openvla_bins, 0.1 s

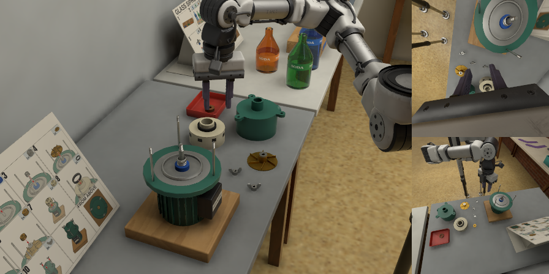R 27 -80 1091, 0 82 57, -99 7 -11, 40. Base. Camera 845, -1 -82 -57

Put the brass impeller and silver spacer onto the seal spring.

141 120 140 128 128 128 93 128 128 128
